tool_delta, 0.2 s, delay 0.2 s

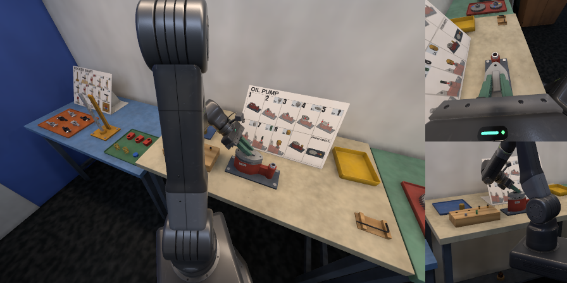R 149 490 452, 71 63 -31, -40 0 -92, 17. Camera 1477, 0 69 72, 100 0 0

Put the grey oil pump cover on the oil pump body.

R494501505500500500483
